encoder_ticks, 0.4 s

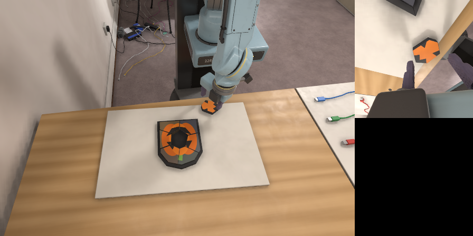R joints 15 34 4 127 -13 22 48, 449 -78 55, -1 0 -100, -84 -54 0, 65. Torso joints 477. Base. Camera 810 -260 575, -53 6 -84, 13 99 -1
2216,2438,2098,3498,1897,2297,2593,65,477,0,0,2048

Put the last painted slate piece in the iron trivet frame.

2213,2463,2094,3501,1907,2258,2607,65,477,0,0,2048
